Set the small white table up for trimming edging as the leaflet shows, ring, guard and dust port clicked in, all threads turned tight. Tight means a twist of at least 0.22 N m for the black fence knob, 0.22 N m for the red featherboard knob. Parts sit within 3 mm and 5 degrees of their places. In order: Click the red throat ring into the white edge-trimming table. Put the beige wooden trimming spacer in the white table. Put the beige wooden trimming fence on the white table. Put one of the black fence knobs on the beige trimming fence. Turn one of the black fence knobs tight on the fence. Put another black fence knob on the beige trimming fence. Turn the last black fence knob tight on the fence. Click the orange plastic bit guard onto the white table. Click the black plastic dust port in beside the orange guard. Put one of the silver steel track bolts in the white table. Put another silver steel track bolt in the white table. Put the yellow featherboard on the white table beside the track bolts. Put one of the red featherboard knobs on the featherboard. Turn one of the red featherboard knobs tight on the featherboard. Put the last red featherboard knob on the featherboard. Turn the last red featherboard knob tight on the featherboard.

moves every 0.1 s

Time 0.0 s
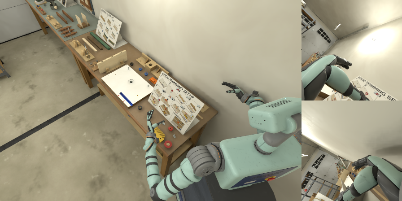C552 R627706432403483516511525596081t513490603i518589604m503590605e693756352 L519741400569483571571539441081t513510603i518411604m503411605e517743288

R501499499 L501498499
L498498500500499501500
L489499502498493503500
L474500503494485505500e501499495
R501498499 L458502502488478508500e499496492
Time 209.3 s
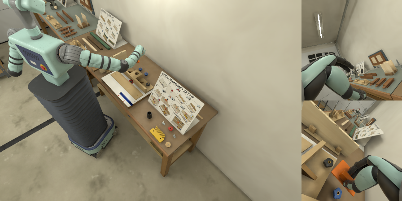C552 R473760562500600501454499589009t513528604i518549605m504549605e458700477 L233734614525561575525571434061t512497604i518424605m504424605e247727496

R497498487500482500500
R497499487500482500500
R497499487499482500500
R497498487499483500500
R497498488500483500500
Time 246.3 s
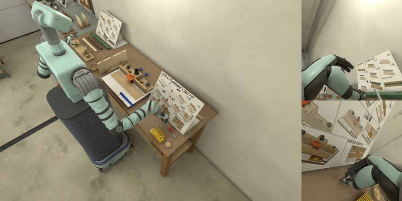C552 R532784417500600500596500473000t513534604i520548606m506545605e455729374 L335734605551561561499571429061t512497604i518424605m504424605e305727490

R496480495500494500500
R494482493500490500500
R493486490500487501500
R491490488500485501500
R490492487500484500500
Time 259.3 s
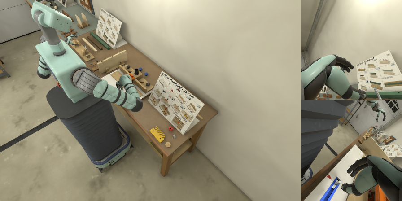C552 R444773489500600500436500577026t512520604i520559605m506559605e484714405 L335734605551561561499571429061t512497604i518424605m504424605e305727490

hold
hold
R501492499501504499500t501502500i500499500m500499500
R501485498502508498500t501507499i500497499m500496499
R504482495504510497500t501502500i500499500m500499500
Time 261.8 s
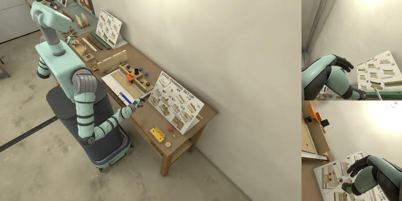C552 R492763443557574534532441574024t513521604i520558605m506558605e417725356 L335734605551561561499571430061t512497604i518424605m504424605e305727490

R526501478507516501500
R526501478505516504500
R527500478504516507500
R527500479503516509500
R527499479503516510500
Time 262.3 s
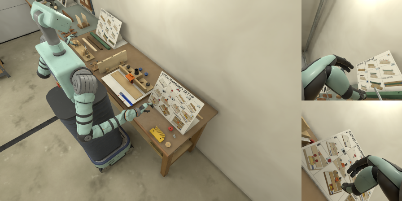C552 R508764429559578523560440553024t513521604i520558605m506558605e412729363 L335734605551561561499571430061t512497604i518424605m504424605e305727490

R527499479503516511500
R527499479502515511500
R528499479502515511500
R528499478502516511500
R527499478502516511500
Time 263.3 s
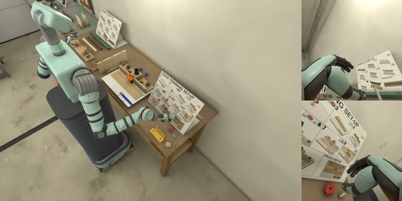C552 R536764404531595506595469501024t513521604i520558605m506558605e432734371 L335734605551561561499571430061t512497604i518424605m504424605e305727490

R527499478502515511500
R527499479502515511500
R526501480502515510500
R524504481502515510500
R519510485501516509500
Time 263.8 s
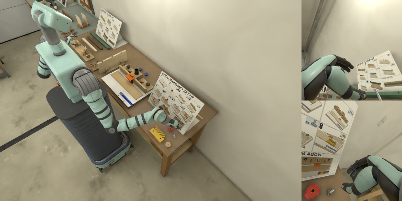C552 R548765393515599505596487475024t513521604i520558605m506558605e448733379 L335734605551561561499571430061t512497604i518424605m504424605e305727490

R514516490499516509500e523498519
R508522496498515508500e518498519
R503525499497514506500
R501522501498512504500
R500517501498509503500
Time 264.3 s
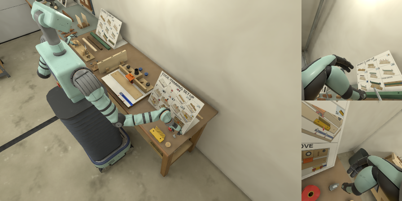C552 R552777390502600501587499450024t513521604i520558605m506558605e457733389 L335734605551561561499571429061t512497604i518424605m504424605e305727490

R500509501499505502500
hold
hold
hold
R499506499500499500500
R499514499
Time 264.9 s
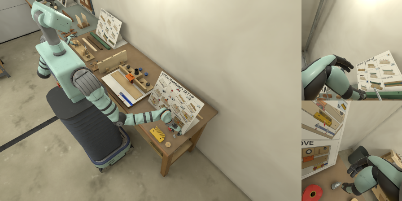C552 R551780390500600500585500447024t513521604i520558605m506558605e458732390 L335734605551561561499571429061t512497604i518424605m504424605e305727490

R499518499500499500500
R499519499
R499515499
R500509500
hold
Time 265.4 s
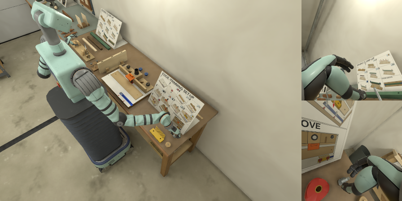C552 R551789390500600500585500448024t513521604i520558605m506558605e459732390 L335734605551561561499571429061t512497604i518424605m504424605e305727490

hold
hold
Rt500504500i500495500m500495500
hold
Ri500495500m500495500
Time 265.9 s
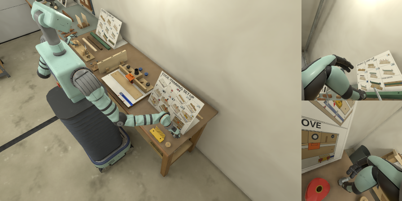C552 R551790390500600500585500448017t513524604i520554605m506554605e459732390 L335734605551561561499571429061t512497604i518424605m504424605e305727490

Rt500503500i500495500m500495500
Rt500503500i500495500m500495500
Rt500503500i500495500m500495500
Rt500503500i500495500m500495500
Rt500503500i500495500m500495500
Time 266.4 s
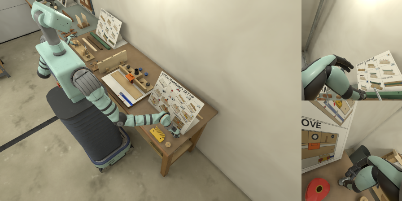C552 R551790390500600500585500448006t513528604i520547606m506546605e459732390 L335734605551561561499571429061t512497604i518424605m504424605e305727490

Rt500504500i500494500m500495500
Rm500496500
Rt500501500i499498499m500499499
Rt500502499i499498499
hold
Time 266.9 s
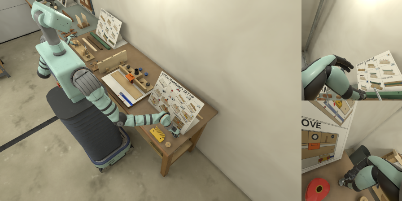C552 R551790390500600500585500448001t512529605i520543606m506543605e459732390 L335734605551561561499571429061t512497604i518424605m504424605e305727490

Ri500501499
Rm500499500
hold
hold
R500493500
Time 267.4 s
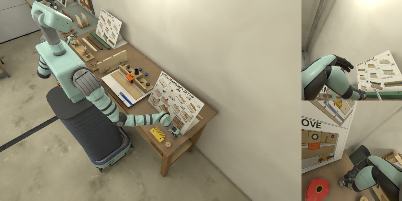C552 R551790390500600500585500448001t512529604i519542605m506543605e459732390 L335734605551561561499571429061t512497604i518424605m504424605e305727490

R500487500
R501481498499499500500
R503478494499498500500
R507479488500496500500
R510481481500494500500
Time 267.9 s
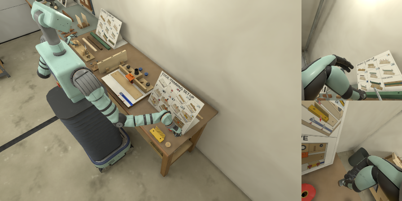C552 R553779386501600499588499452001t512529604i519542605m506543605e459732388 L335734605551561561499571429061t512497604i518424605m504424605e305727490

R513484476500492500500
R515488473501490500500
R513491476501491500500
R510493482500494500500
R505496490
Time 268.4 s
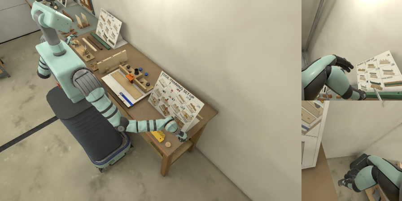C552 R559775374500600500593500464001t512529604i519542605m506543605e464726378 L335734604551561561499571430061t512497604i518424605m504424605e305727490

hold
R500498500
hold
hold
B499504500
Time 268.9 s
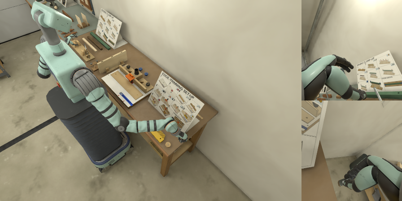C552 R559775373500600500594500465001t512529604i519542605m506543605e464726377 L335734605551561561499571430061t512497604i518424605m504424605e305727490

B498512500
B497521500
B496529500
B495536500
B494543500
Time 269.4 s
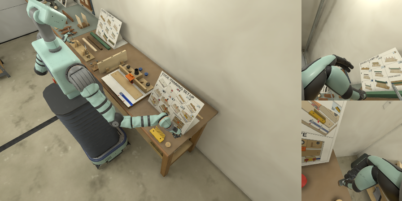C552 R548775384500600500594500465001t512529604i519542605m506543605e454726386 L324734615551561561499571429061t512497604i518424605m504424605e296727499

R499498501 B493550500
B493556500
B492561500
B491564500
B491566500
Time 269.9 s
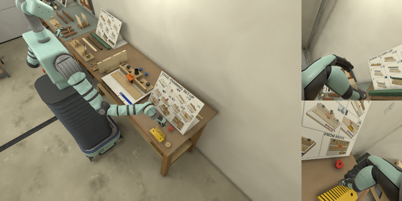C552 R527775403500600500594500465001t512529604i519542606m506543605e431726407 L303734634551561561499571430061t512497604i518424605m504424605e273727521

B491568500
B490569500
B490568500
B491566500
B492563500
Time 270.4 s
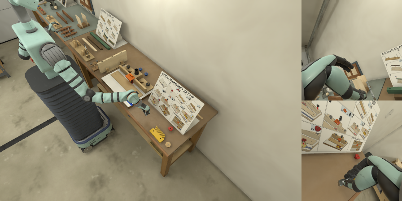C552 R496774431501600500594499465001t512529604i519542606m506543605e403726433 L271734663551561561499571429061t512497604i518424605m504424605e245727546

B492559500
B492555500
B493549500
B494542500
B495535500
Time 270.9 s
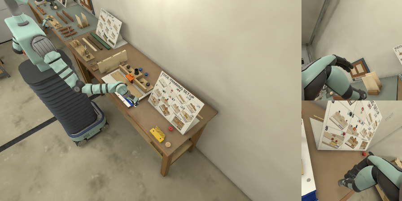C552 R475774450501600500593499465001t512529604i519543606m506543605e382726452 L251734681551561561499571429061t512497604i518424605m504424605e223727565

B496527499
B498519499
B499511500
hold
hold
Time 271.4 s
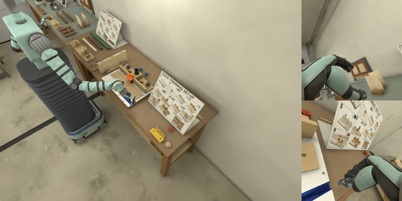C552 R470774455501600500593499464001t512529604i520543606m506543605e375726459 L246734686551561560499571429061t512497604i518424605m504424605e216727572

hold
hold
hold
hold
R500497502
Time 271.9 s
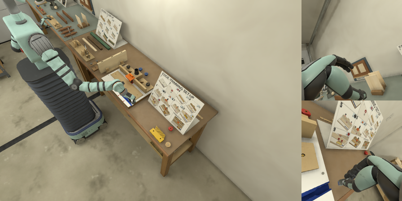C552 R471774455501600500593499464001t513529604i520543606m506543605e375726459 L246734686551561561499571429061t512497604i518424605m504424605e217727572

R501498502
R501499502
R501499502
R501498501500499500500
hold
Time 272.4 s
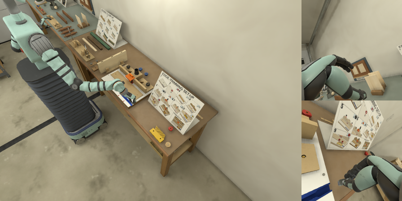C552 R471774455500600500594500465001t513529604i520543606m506543605e375726459 L247734686551561561499571430061t512497604i518424605m504424605e217727572

hold
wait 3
R499499501
hold
hold
hold
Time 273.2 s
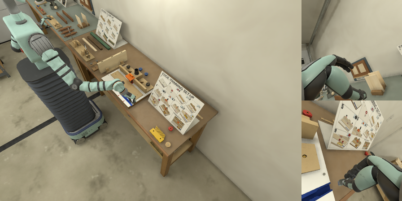C552 R471774456500600500594500465001t513529604i520543606m506543605e375726459 L247734686551561561499571430061t512497604i518424605m504424605e217727572

R500503500500496500500
R501509500500492500500
R502513501500490500500
R502514501500489500500
R501511500500492500500
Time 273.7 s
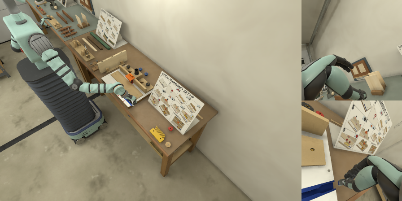C552 R472780456500600500598500479001t513529604i520543606m506543605e376724457 L247734686551561561499571430061t512497604i518424605m504424605e217727572

R500507500
R500503500
hold
hold
R499499501500499500500
R498501503500498500500
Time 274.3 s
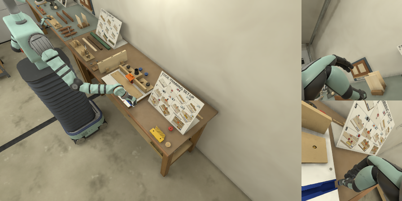C552 R472782456500600500598500482001t513529604i520543606m506543605e377724456 L247734686551561561499571430061t512497604i518424605m504424605e217727572

R496500506
R493499508
R492499508
R493499508
R493499508
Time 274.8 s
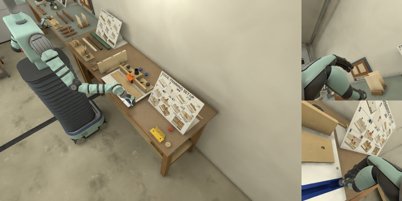C552 R468783460500600500599500483001t513529604i520543606m506543605e373726457 L247734686551561561499571430061t512497604i518424605m504424605e217727572

R494500508
R496502505
R498503502
hold
hold
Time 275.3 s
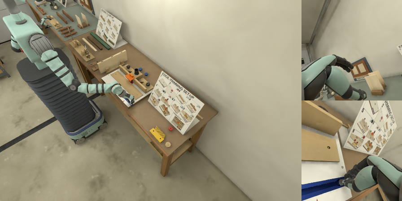C552 R467784462500600500599500483001t513529604i520543606m506543605e371727458 L247734686551561561499571430061t512497604i518424605m504424605e217727572

hold
Rt501501500m499500500
Rt499500500m500499500
Rt500499500i500501500m500501500
Rt500498500i500502501m501502500
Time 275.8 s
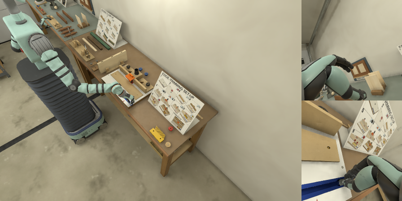C552 R467784462500600500599500483002t512528604i519542606m506544605e372727458 L247734686551561561499571430061t512497604i518424605m504424605e217727572

Rt500498500i500503501m500503500
Rt500497500i500505501m500504500
Rt500492500i500513501m500511500
Rt500490500i500514499m500513500
Rt500494500i500512500m500510500
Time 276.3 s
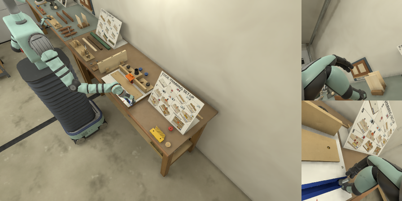C552 R467784462500600500599500483023t512520604i519554607m506556605e372727458 L247734686551561561499571430061t512497604i518424605m504424605e217727572

Rt500499500i501509499
Ri501503499
hold
Ri500499499
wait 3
R500499500500505500500
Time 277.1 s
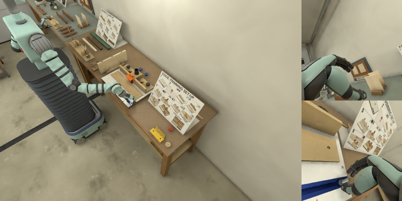C552 R467784462500600500599500483026t512520604i520558606m506559605e372727458 L247734686551561561499571430061t512497604i518424605m504424605e217727572

R500500500500511500500
R500500500500515500500
R499499501500517500500
R499499501500519500500
R500500501500519500500
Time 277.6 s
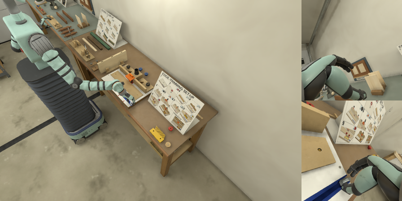C552 R466785462500600501588500453026t512520604i520558606m506559605e372730466 L246734686551561561499571429061t512497604i518424605m504424605e217727572

R500500500499518500500
R499500499499518500500
R499500500499518500500
R499500501500518500500
R497501503500513500500
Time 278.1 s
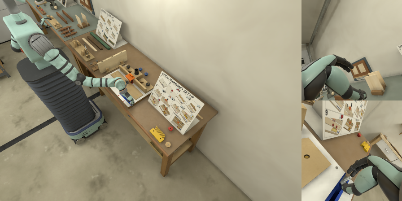C552 R466785462501600501568500427026t512520604i520558606m506559605e376730475 L247734686551561561499571429061t512497604i518424605m504424605e217727572

R496501505499508500500
R495500506
R493499507500501500500
R492499508
R493499509
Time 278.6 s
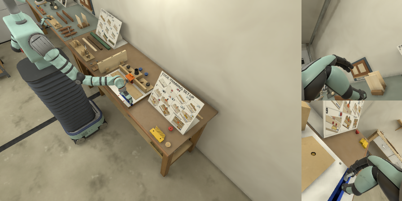C552 R463786465501600500564500423026t512520604i520558606m506559605e373731479 L247734686551561561499571429061t512497604i518424605m504424605e217727572

R493499509
R491499510
R489499512
R488499514
R488499514
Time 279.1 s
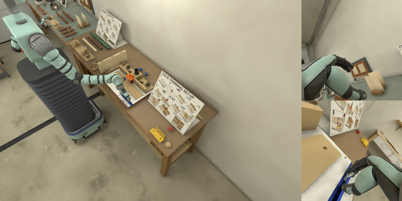C552 R458786472501600500564500423026t512520604i520558606m506559605e368734483 L247734686551561561499571429061t512497604i518424605m504424605e217727572

R490500512
R493500508
R496499505
hold
hold
hold
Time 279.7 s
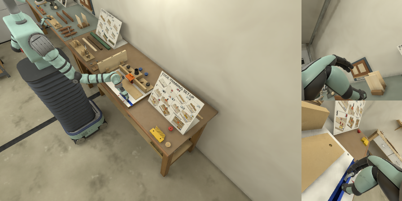C552 R454786476501600500564500423026t512520604i520558606m506559605e365735486 L246734686551561561499571429061t512497604i518424605m504424605e217727572

R503497498
R505492495
R504483495e503499497
R503474497e502499499
R502471498
